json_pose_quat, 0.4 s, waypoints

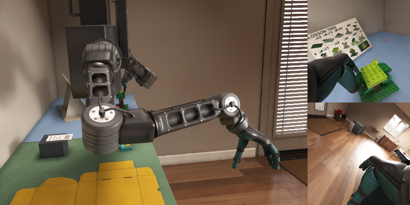R 506 -406 926, 0 0 -100, 100 0 0, 96, tips 15 -12 123, 21 106 124, 4 106 125, -13 107 122. L 16 881 903, 1 28 -96, 100 -2 0, 16, tips 15 -25 124, 15 -68 125, 7 -45 62, -11 -43 55. Base. Camera 169 -1238 1334, 4 97 -23, 100 -5 -3
{"right": {"position": [0.506, -0.406, 0.926], "rotation": [0.000, -0.707, -0.707, 0.000], "gripper": 0.096, "thumb": [0.015, -0.012, 0.123], "index": [0.021, 0.106, 0.124], "middle": [0.004, 0.106, 0.125], "ring": [-0.013, 0.107, 0.122]}, "left": {"position": [0.016, 0.881, 0.903], "rotation": [0.099, -0.708, -0.692, -0.101], "gripper": 0.016, "thumb": [0.015, -0.025, 0.124], "index": [0.015, -0.068, 0.125], "middle": [0.007, -0.045, 0.062], "ring": [-0.011, -0.043, 0.055]}, "base": [0.000, 0.000, 0.000]}

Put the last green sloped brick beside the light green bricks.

{"right": {"position": [0.506, -0.407, 0.927]}, "left": {"position": [0.017, 0.881, 0.906], "rotation": [0.097, -0.708, -0.692, -0.101], "gripper": 0.023, "thumb": [0.015, -0.022, 0.124], "index": [0.015, -0.072, 0.125], "middle": [0.007, -0.044, 0.067], "ring": [-0.011, -0.041, 0.059]}}
